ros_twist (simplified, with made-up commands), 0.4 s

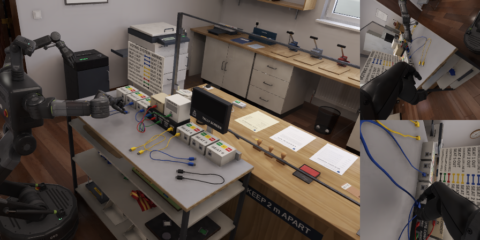R 579 -199 935, 55 -46 -70, 64 77 1, 3, tips 15 33 124, 16 58 125, 7 45 63, -10 43 56, -22 42 51. L 502 400 1074, 35 0 -94, 0 100 0, 20, tips 15 -22 124, 15 -71 126, 7 -43 74, -10 -40 66, -21 -39 59. Base. Camera -437 -1759 1941, 61 62 -49, 74 -66 9

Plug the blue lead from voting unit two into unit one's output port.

right_twist: {linear: {x: 0.069, y: 0.063, z: -0.027}, angular: {x: -0.01, y: 0.00, z: 0.72}}
right_gripper: {position: 0.000}
right_thumb: {thumb_x: 0.000, thumb_y: 0.000, thumb_z: 0.000}
right_index: {index_x: 0.000, index_y: 0.000, index_z: 0.000}
right_middle: {middle_x: 0.000, middle_y: 0.000, middle_z: 0.000}
right_ring: {ring_x: 0.000, ring_y: 0.000, ring_z: 0.000}
right_little: {little_x: 0.000, little_y: 0.000, little_z: 0.000}
left_twist: {linear: {x: 0.000, y: 0.000, z: 0.000}, angular: {x: 0.00, y: 0.00, z: 0.00}}
left_gripper: {position: 0.020}
left_thumb: {thumb_x: 0.000, thumb_y: 0.000, thumb_z: 0.000}
left_index: {index_x: 0.000, index_y: 0.000, index_z: 0.000}
left_middle: {middle_x: 0.000, middle_y: 0.000, middle_z: 0.000}
left_ring: {ring_x: 0.000, ring_y: 0.000, ring_z: 0.000}
left_little: {little_x: 0.000, little_y: 0.000, little_z: 0.000}
cmd_vel: {linear: {x: 0.000, y: 0.000}, angular: {z: 0.000}}
